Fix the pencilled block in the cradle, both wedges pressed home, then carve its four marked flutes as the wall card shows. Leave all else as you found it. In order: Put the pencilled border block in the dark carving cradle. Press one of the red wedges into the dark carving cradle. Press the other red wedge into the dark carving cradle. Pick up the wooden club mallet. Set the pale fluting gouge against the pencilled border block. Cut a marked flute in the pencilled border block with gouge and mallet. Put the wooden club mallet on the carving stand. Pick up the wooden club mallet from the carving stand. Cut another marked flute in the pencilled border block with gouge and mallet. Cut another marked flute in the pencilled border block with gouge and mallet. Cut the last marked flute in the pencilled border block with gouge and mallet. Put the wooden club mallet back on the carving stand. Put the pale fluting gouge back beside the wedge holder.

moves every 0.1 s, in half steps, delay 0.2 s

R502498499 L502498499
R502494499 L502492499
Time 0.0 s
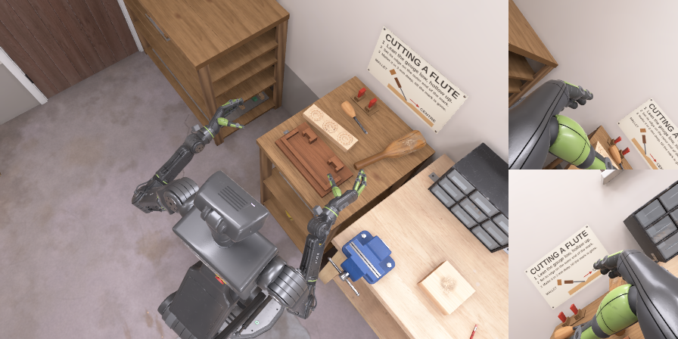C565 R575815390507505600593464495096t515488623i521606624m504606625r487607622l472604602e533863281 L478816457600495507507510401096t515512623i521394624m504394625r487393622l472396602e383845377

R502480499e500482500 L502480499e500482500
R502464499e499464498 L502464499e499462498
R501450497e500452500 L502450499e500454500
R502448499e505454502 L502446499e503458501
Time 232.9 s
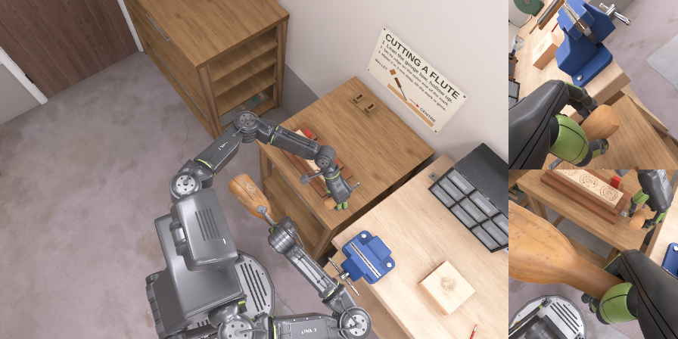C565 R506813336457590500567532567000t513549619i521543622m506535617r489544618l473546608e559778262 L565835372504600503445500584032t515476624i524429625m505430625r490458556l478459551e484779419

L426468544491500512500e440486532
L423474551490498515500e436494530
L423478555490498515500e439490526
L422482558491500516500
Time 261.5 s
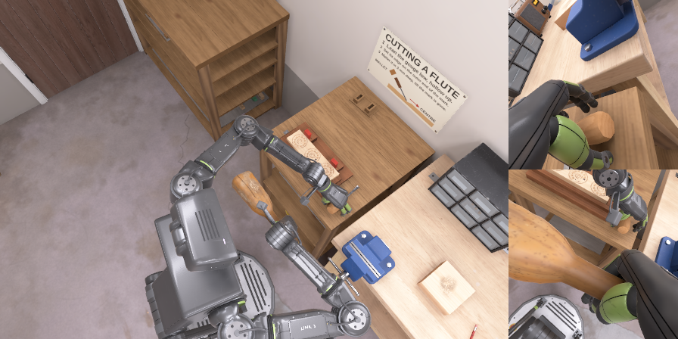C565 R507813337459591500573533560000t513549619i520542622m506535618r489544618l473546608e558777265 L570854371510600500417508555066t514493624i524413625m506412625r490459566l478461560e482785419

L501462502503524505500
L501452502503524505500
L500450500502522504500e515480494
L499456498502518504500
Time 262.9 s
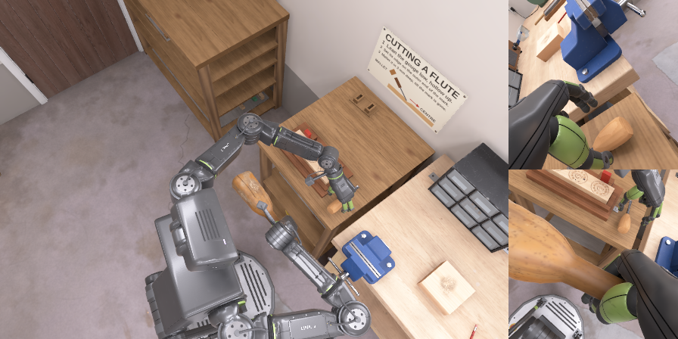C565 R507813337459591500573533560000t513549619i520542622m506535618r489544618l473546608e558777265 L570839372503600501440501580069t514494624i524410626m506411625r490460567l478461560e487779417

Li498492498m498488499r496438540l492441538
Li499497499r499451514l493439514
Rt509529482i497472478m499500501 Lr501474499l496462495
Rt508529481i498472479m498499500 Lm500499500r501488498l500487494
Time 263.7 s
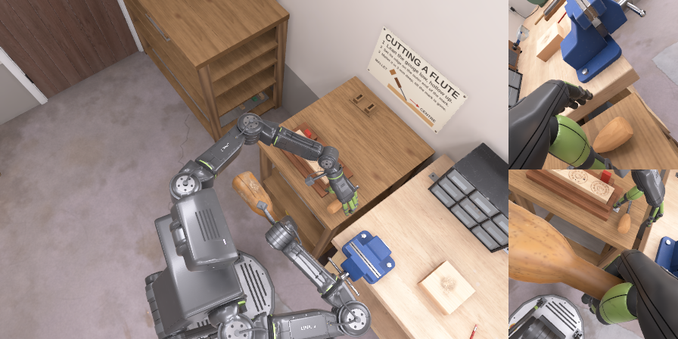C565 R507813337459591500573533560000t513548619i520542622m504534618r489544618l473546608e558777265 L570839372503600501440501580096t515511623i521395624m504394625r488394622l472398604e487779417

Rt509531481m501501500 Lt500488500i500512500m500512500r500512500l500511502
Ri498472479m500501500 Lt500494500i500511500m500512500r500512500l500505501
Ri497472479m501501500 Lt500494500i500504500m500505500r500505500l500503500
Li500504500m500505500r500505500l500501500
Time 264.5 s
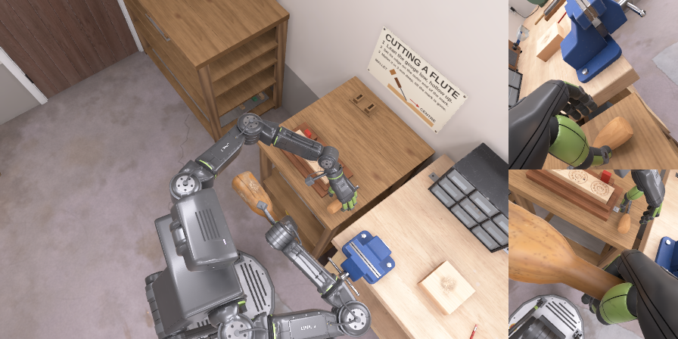C565 R507813337459591500573533560000t513549619i520541622m505534617r489544618l473546608e558777265 L570839372503600501440501580053t515485625i521417626m504417625r488417622l472415609e487779417

L498500496i500498500
L498506496
L501516497502502499500
L502524499
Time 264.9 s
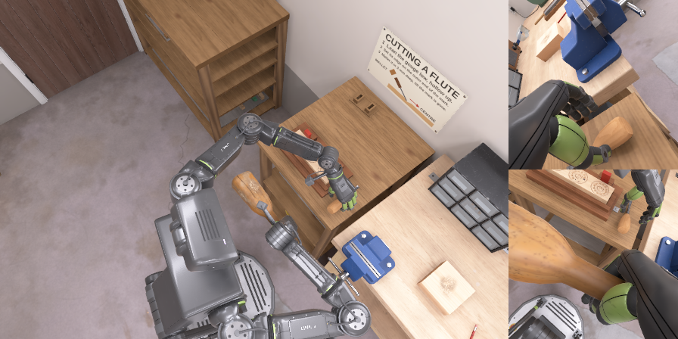C565 R507813337459591500573533560000t513549619i520541622m505534617r489544618l473546608e558777265 L570839372503600501440501580053t515487624i521418626m504418625r488417622l472415609e487779417

L501532497500502500500
L503536496t500499500r500503500l500503500
L503534496t500490499i500505500m500503500
L499530498t500498500i500503500
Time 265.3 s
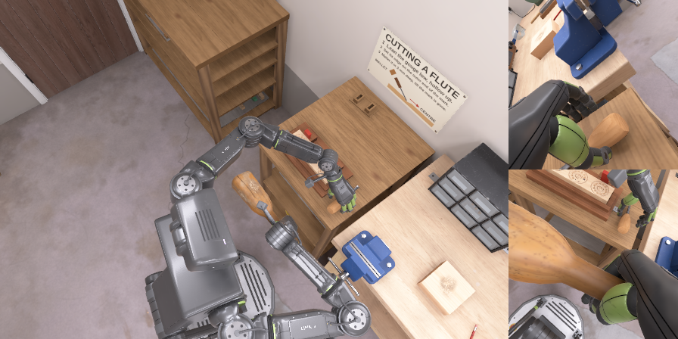C565 R507813337459591500573533560000t513549619i520541622m505534617r489544618l473546608e558777265 L571846372503600501441501581055t515488624i521418626m504418625r488417622l472415609e487782416

L497524499t500487498i500507499m500505499
L498518496t500503500i500499500m500501500
L498512496i500498500m500499500
L498508496t500507501
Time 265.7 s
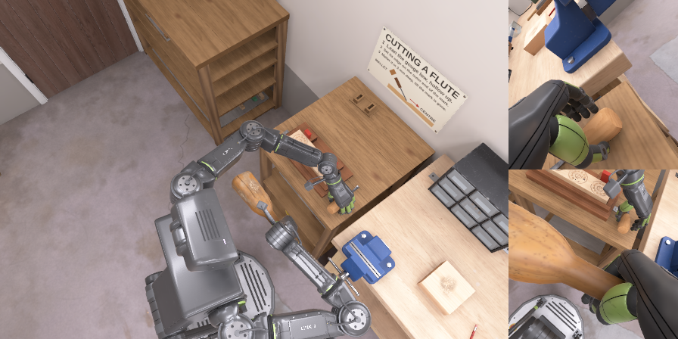C565 R507813337459591500573533560000t513549619i520541622m505534617r489544618l473546608e558777265 L571852372503600501441501581041t515479624i521424625m504422625r488420622l472418609e488786415

L499502498
hold
hold
Lt500494500i500505500m500505500r500505500l500505500
hold
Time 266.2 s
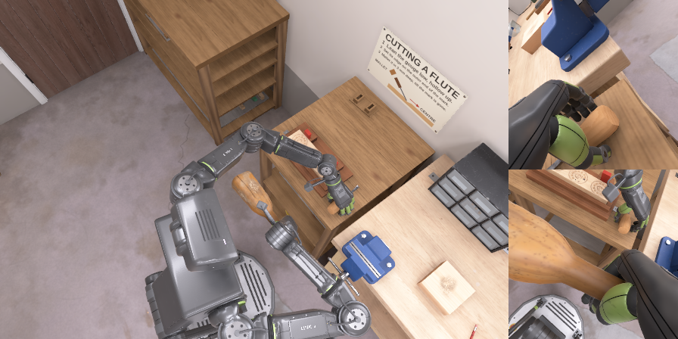C565 R507813337459591500573533560000t513549619i520541622m505534617r489544618l473546608e558777265 L571854372503600501441501581050t515486625i521420625m504421625r488420622l472418609e488788414

Lt500495500i500505500m500505500r500505500l500504500
Lt500496500i500505500m500505500r500505500l500505500
Lt500496500i500505500m500504500r500505500l500505500
Lt500499500i500501500m500504500r500505500l500505500
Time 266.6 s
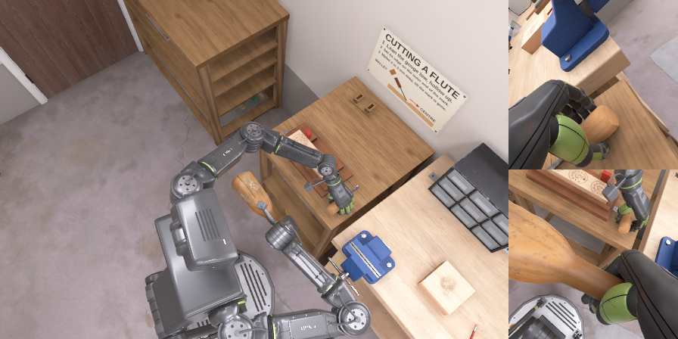C565 R507813337459591500573533560000t513549619i520541622m505534617r489544618l473546608e558777265 L571854372503600501441501581039t515480625i521426625m504426625r488426622l472423609e488788414

Lt500501500m500505501r500505500l500505500
Lt500498499i500502499m501500500r500504500
Lt501482496i500509498m500502498l501503500
Lt503468490i500516496m500505497
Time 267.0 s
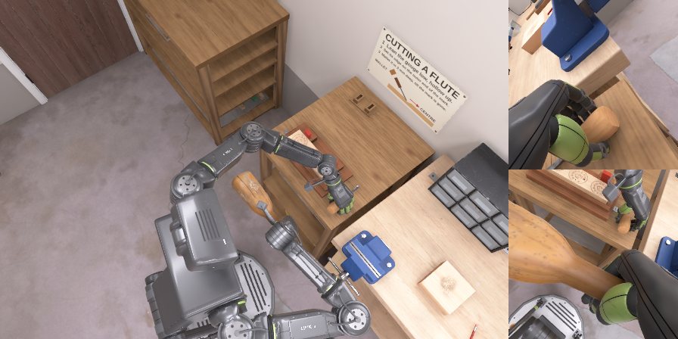C565 R507813337459591500573533560000t513549619i520541622m505534617r489544618l473546608e558777265 L571854372503600501441501581037t515481625i521427625m504431626r488432622l472430609e488788414

Lt504461486i499521495m500510497r500506498
Lt503464486i499521494
Li499523494m500511497
Li500523493
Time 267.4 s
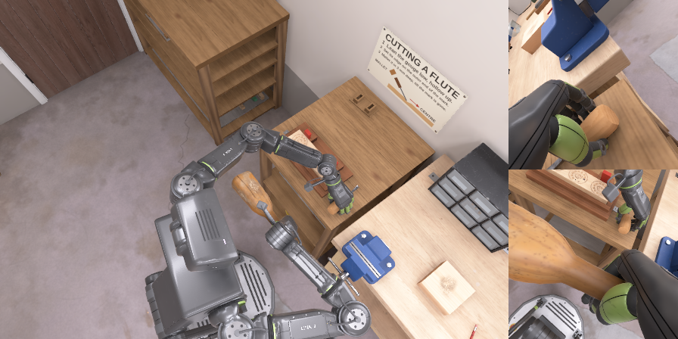C565 R507813337459591500573533560000t513549619i520541622m505534617r489544618l473546608e558777265 L571854372503600501441501581033t516476624i521428625m504430625r487433622l473432609e488788414

hold
hold
hold
Rt510530483
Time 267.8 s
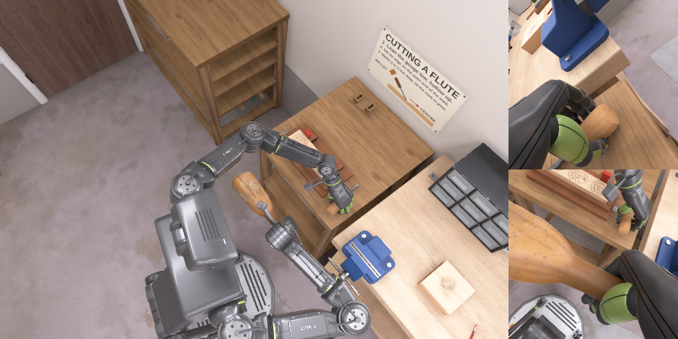C565 R507813337459591500573533560000t513549619i520541622m505535617r489544618l473546608e558777265 L571854372503600501441501581033t516476624i521428625m503430625r487434622l473432609e488788414

hold
hold
Ri496471478
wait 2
R501494497505498502500 L498488496t501465487m501511496
R504492495505494502500 L495478496e504484503
R510492493505492502500 L495464496
R511492492506490503500 L493452495
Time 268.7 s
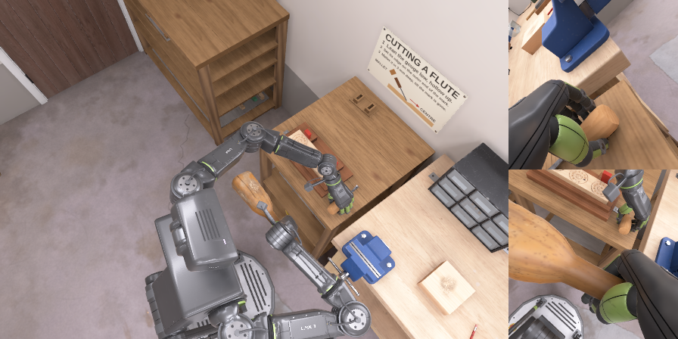C565 R507813337460591499572532561000t513549619i520542622m505535617r489544618l473546608e558777265 L571853372503600501441501581033t516476624i521428625m504430625r487434622l473432609e488788414

R510492493505492504500 L490440494
R506492494505494504500 L486436496501502502500
L476436502499502503500
L463442511496502505500
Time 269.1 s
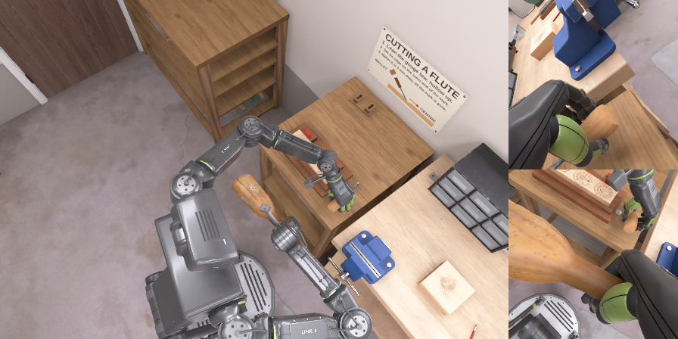C565 R510813336459591497568533565000t513549619i520542622m505535617r489544618l473546608e559777261 L570843371503600501441501581033t516477624i521428625m504430625r487434622l473432609e487782417

L447450524493502508500e463474529
L436458532492504511500
R499494498 L428466539492504511500
L428472539491504512500
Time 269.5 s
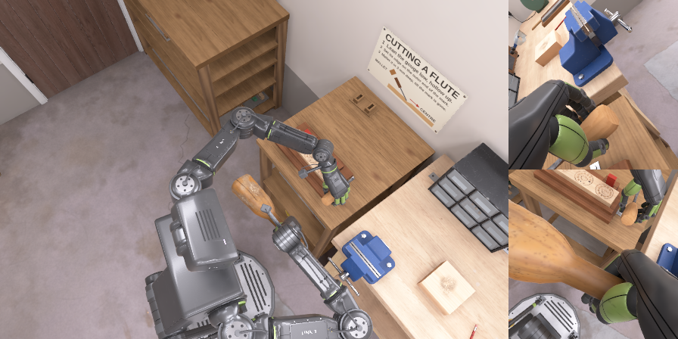C565 R510813336459591497568533566000t513549619i520542622m505535617r489544618l473546608e559777260 L561832375498600498442501582033t516477624i521428625m504430625r487434622l473432609e481776422

L428478543489504513500
L428482548490504515500
L424484552490504515500
L421484556490504515500e441492518
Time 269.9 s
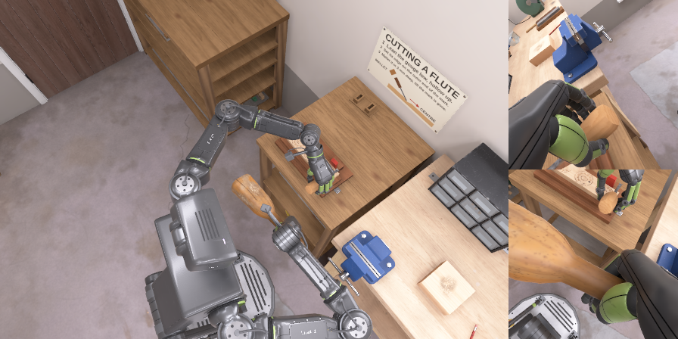C565 R510813336459591497568533566000t513549619i520542622m505535617r489544618l473546608e559777260 L545826384490599491445502583033t516477624i521428625m504430625r487434622l473432609e469775428

L424488552490504515500e449490514
L432492546491504514500
L447500536492504511500
L460506526495502507500
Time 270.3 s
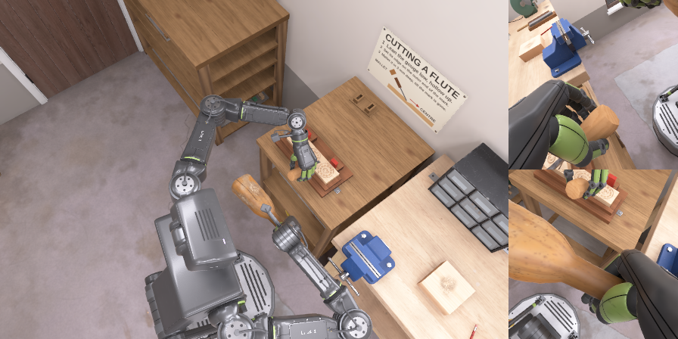C565 R510813336459591497568533566000t513549619i520542622m505535617r489544618l473546608e559777260 L529824396479596483447503585033t516477624i521428625m504430625r487434622l473432609e456773433

L474512514497502506500
L481512508
L488510504
L492506502500500500500
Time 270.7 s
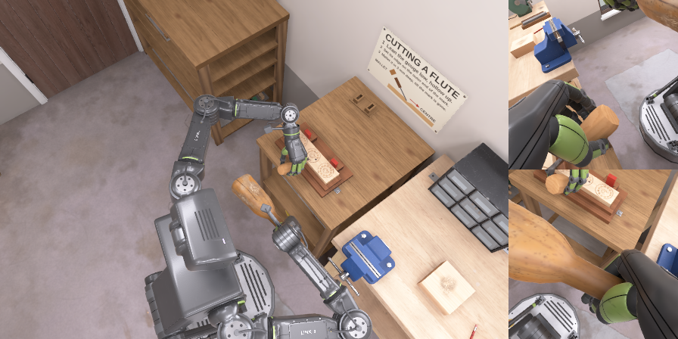C565 R510813336459591497568533566000t513549619i520542622m505535617r489544618l473546608e559777260 L521826401474594480448504585033t516477624i521428625m504430625r487434622l473432609e450774434

hold
hold
R499494498 Lt500465487r501506498
hold
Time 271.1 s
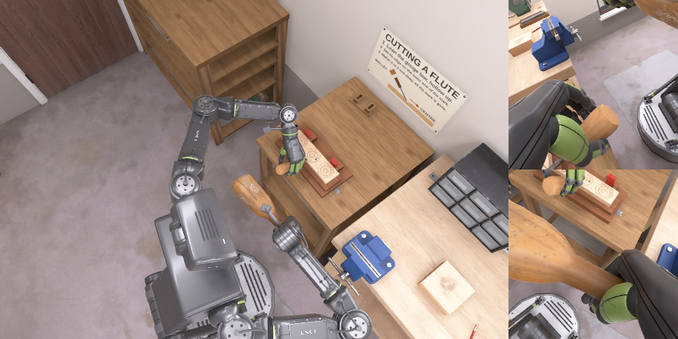C565 R510813336459591497568533566000t513549619i520542622m505535617r489544618l473546608e559777260 L520827402474594480448504585033t516477624i521428625m504430625r487434622l473432609e449775434

hold
L498498496
L501500497
L501502497501500502500
